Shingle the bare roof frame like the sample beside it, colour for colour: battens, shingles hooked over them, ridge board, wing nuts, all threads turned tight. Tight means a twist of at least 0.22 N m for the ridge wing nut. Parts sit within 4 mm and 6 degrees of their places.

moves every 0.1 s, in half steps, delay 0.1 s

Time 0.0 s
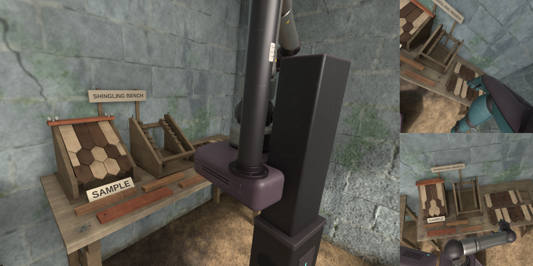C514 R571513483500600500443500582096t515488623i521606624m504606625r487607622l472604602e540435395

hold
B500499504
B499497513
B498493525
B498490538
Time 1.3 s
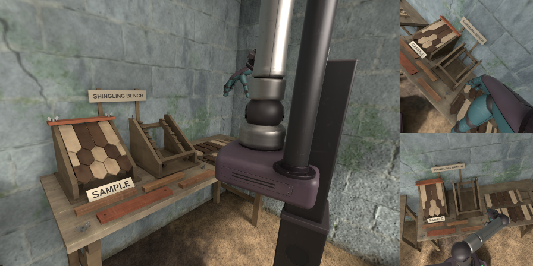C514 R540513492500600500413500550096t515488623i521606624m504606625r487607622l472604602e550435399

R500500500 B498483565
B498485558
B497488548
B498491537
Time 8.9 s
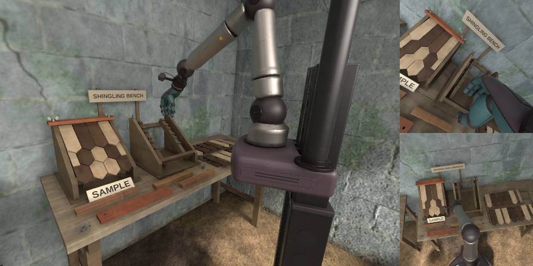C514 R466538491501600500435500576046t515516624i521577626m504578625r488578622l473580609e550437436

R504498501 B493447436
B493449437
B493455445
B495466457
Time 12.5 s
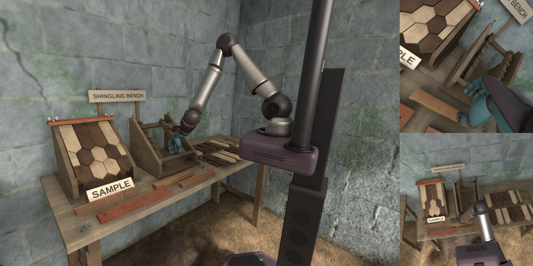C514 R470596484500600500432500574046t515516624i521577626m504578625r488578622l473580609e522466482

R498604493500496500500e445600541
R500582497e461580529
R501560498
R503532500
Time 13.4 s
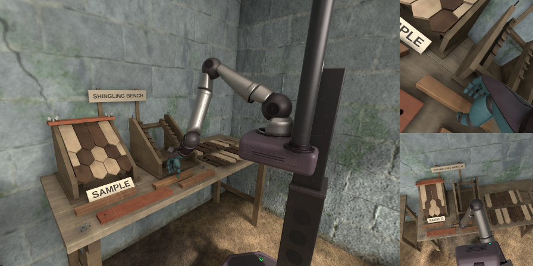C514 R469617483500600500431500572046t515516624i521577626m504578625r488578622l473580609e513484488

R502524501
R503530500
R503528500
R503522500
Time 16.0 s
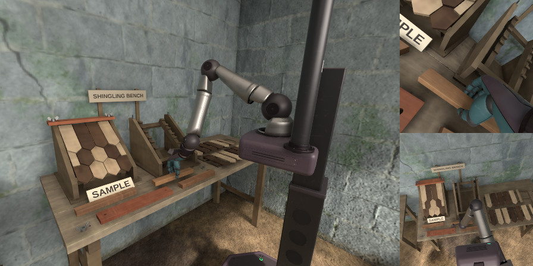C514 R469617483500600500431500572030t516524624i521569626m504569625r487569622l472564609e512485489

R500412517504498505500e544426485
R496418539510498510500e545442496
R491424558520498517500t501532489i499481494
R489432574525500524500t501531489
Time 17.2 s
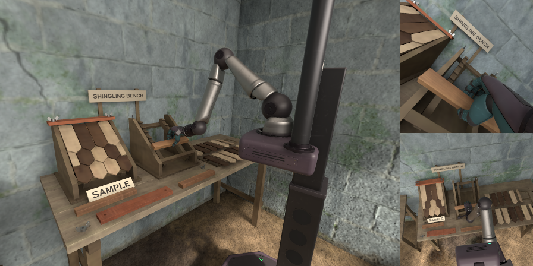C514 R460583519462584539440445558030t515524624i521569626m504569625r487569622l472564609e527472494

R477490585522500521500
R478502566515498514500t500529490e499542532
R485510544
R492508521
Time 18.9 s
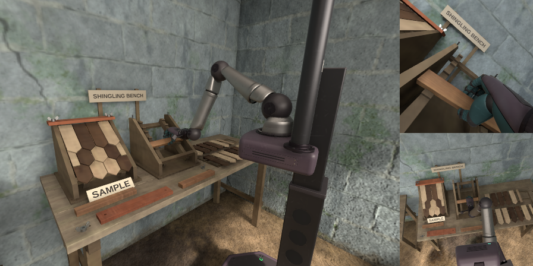C514 R452589537456578545444437554030t515524624i522569626m504569626r488569622l473564609e525484502

Rt500499500i500501500m500501500r500501500l500501500
Rt500497500i500503500m500503500r500503500l500503500
Rt500496500i500505500m500505500r500505500l499505500
Rt500493499i500508499m500508499r500508500l499510501
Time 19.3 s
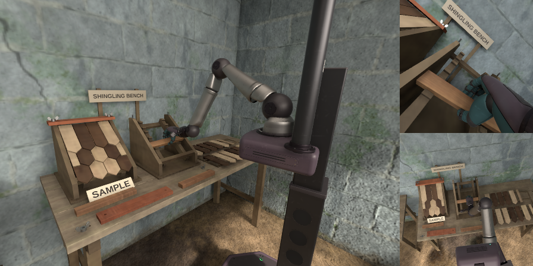C514 R452589537460581542442442557034t516521624i522570626m504571626r488571622l473564609e525482501

R499510502t500495500i500505500m500505500r500505500l499511501
R499510502497498500500t500498500m500502500l499513500
R500506503l500514499
Rl500511499
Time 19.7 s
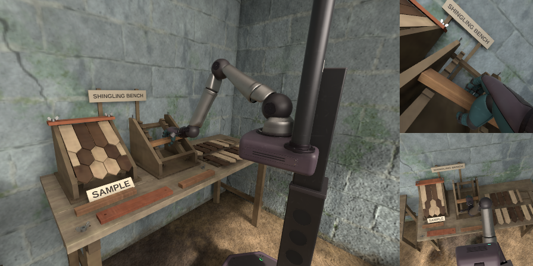C514 R451590538460582542442442557047t515516624i522577626m504577625r488578622l473576609e525483501

Rt500501500l500504500
Rl500496501
R502496497t499502500l500493501
R502496497
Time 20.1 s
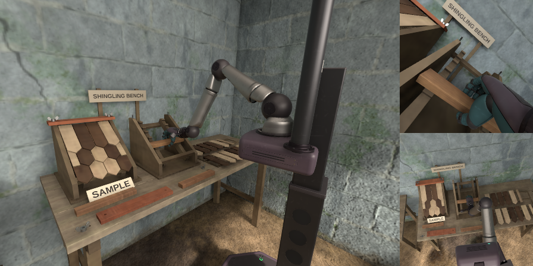C514 R451590538460582541441443557046t515516624i522577626m504576626r488577622l473583609e525483501

Rt499502500
Rt500502500
Rt500502500
hold
hold
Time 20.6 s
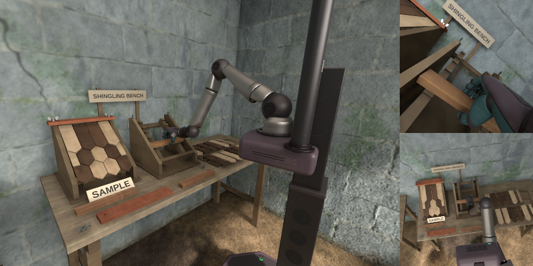C514 R451590537460582541441443557044t515517624i522577626m504576626r488577622l473579609e525483501

R506488495t500501500m500501500r500501500l500501500
R514476488
R523462480t501500500
R530458470t500499500
R542468457497500498500
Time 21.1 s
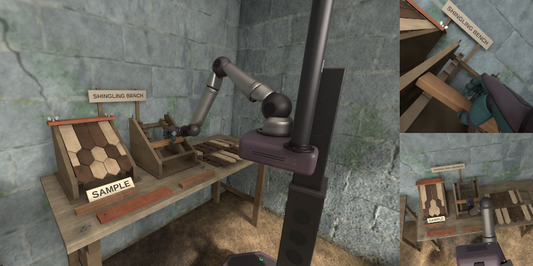C514 R453587536460582541441443557044t515518624i522577626m504577626r488578622l473580609e527479500

R557486443493500492500
R569506431487500488500t500499500
R576522425483500482500
R579534421478502479500e513476490
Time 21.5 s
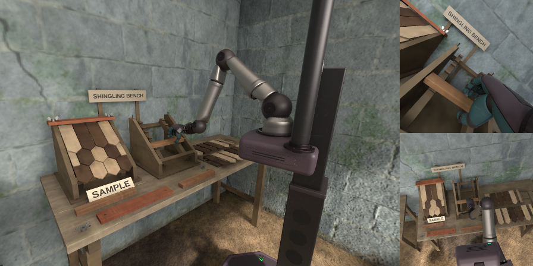C514 R462583526463585538439447559045t515517624i522577626m504577626r488578622l473580609e530472496

R579540421475502476500
R576546422474502475500
R575550423475500476500
R573554425475500476500
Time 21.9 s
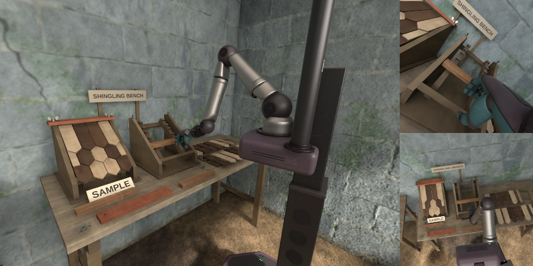C514 R477591511475594525434465566046t515517624i522577626m504577626r488578622l473580609e532468494

R572558427475500476500
R571562428475502476500
R569566431477502478500e481534516
R561568438480500480500e476550522
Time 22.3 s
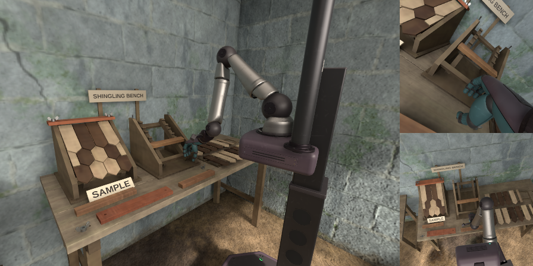C514 R491603496491599509431488571046t515517624i522577626m504577626r488578622l473580609e529472495

R552568447486500485500e472560527
R537556463492500491500e473558522
R523542480
R510522493
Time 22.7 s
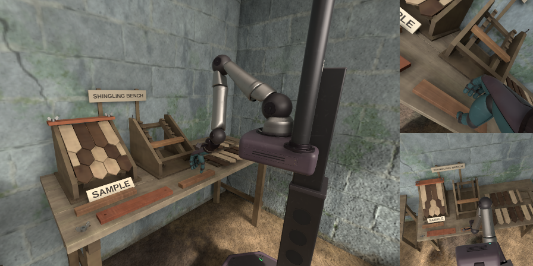C514 R500614487499600501430499572046t515517624i522577626m504577626r488578622l473580609e525480499

R504510498
hold
hold
hold
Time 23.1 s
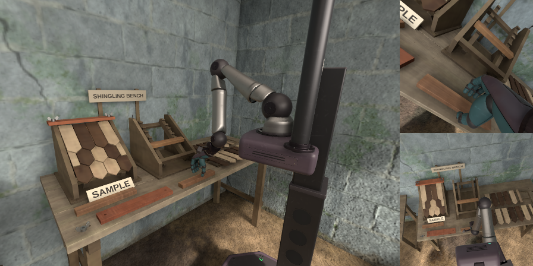C514 R501617486500600500430500572046t515517624i522577626m504577626r488578622l473580609e524483500

hold
hold
R500500503
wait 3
R499488502
R492474507
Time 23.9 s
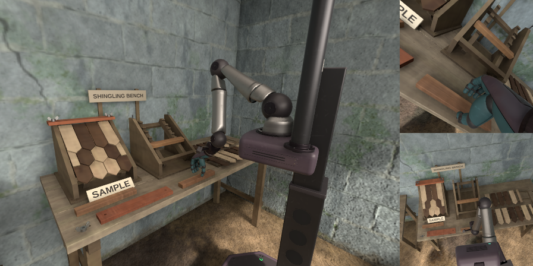C514 R501617487500600500430500572046t515517624i522577626m504577626r488578622l473580609e524483500

R479454522502500501500
R465440541503500502500
R448430556505500506500
R440428567508500509500
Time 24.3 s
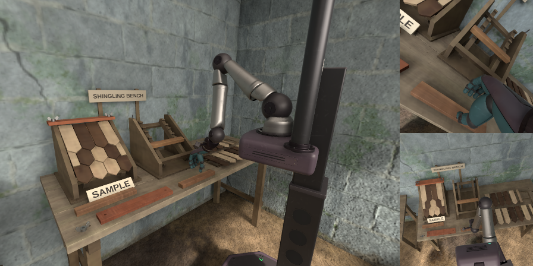C514 R497610490499600501430499572046t515517624i522577626m504577626r488578622l473580609e527475497

R435430571510500510500
R432434574510500510500
R428438576510500510500
R427442578510500510500
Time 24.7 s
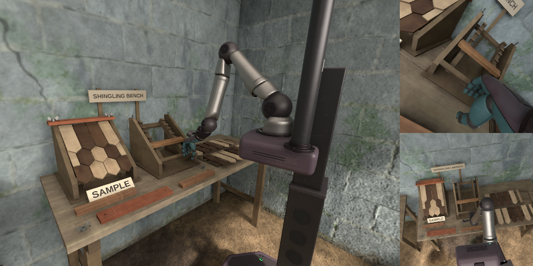C514 R485598503494600506430491571046t515517624i522577626m504577626r488578622l473580609e533464491

R426444579510500510500e510488490
R426448579510500510500e505494496
R426452582510500510500e498502499
R426456579508500509500e489508502
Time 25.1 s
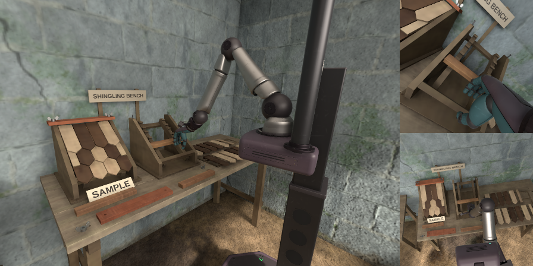C514 R471588518488599512431483571046t515517624i522577626m504577626r488578622l473580609e535461489

R428468576507500508500
R436480569505500506500
R455498551
R473510530
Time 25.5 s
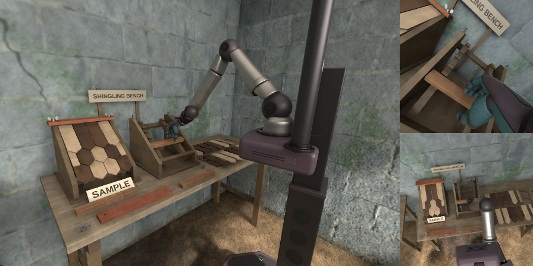C514 R458582532484597516432477570046t515517624i522577626m504577626r488578622l473580609e532463489

R488510513
hold
hold
hold
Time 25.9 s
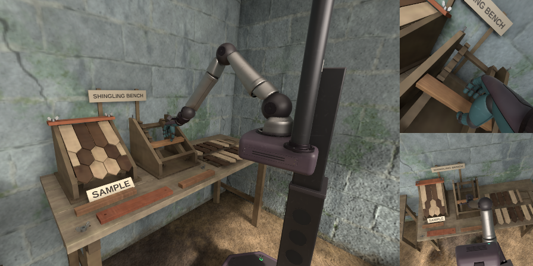C514 R454583536483597517432476569046t515517624i522577626m504577626r488578622l473580609e529467491

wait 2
R503504500
R502510501
R498520503
R495526504
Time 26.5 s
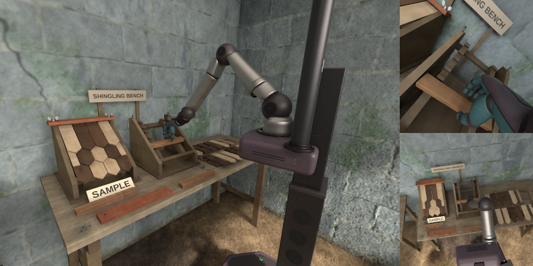C514 R454584536483597517432476570046t515517624i522577626m504577626r488578622l473580609e529468492

R496524502
R499518502t500506500i499492500m500494500r500494500l500495500
R502510501t500512500i499487500m500488500r500488500l500489500
R502504501t500512500i500493500m500488500r500488500l500489500
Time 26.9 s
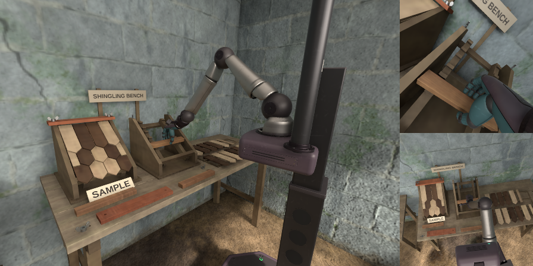C514 R453589537483597517432476569040t515519624i521573626m504575626r488575622l473577609e528471494

Rt500501500i500499499m500494500r500495500l500496500
R500502500t501508498i500493498m500499499l500493500
Rt502522494i499486497m500496498r500497499
R501500498t503535488i499480495m500493497r500496499
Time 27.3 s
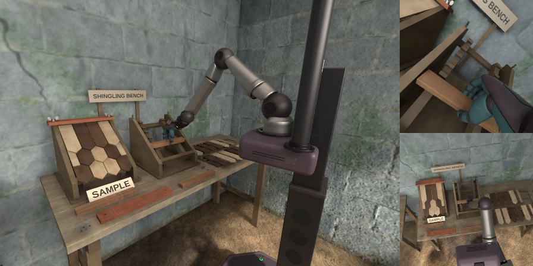C514 R453589537483597517432476569033t515521625i521569625m504568626r488568622l473569609e527471494

Rt503537486i499480493m500491496
Rt504537486i500478493m500490496l500499500
Rr500495499
hold
Rt503535487i498479493
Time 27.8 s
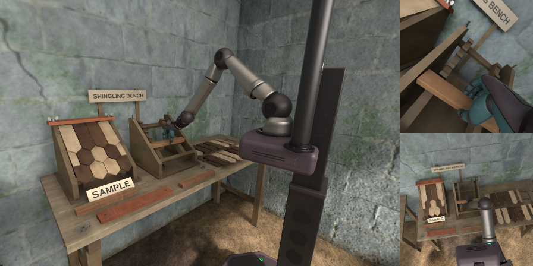C514 R453589537483597517432476569030t515523624i522568626m504568625r487568622l473563609e527472494

R502498501t503532489i498480494m500492497
R502488501t502529490i499482494
R502476501t502528491i500483495m501493498r500496499
R503464500502502501500t502526492
R504458498505500504500i499484495
R505466496511500508500t501525493m500494498
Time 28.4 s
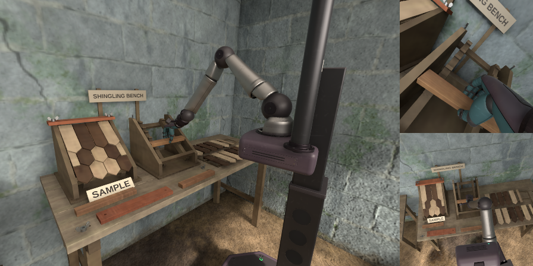C514 R453585537483597517433475570030t515523624i521568626m504568625r487568622l473563609e529468491

R508478496516500515500
R510490493523500522500t501527492i500483495m500493498r501496499
R511494488528500526500t501529491i500482495e513528540
R512496487529498529500t501531490e504538538
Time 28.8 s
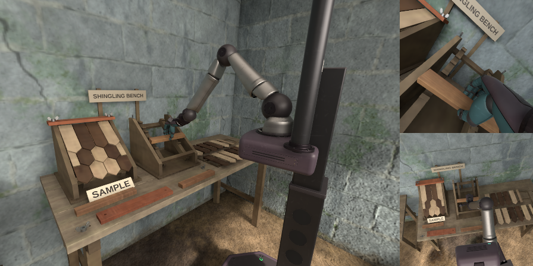C514 R453581536475593526435464567031t515522625i521568626m504568625r487568622l473563609e531468494

R512500487529498529500i499481494m500493497
R510506487527498528500
R507510490524500525500
R504510495518500519500
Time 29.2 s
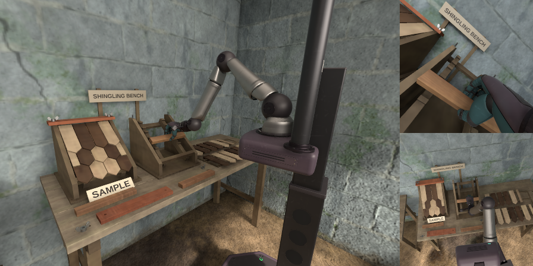C514 R454581535458580543443440557030t515523625i521568626m504568625r488568622l473563609e529478501

R503510500513500512500
hold
hold
R500498500502500501500
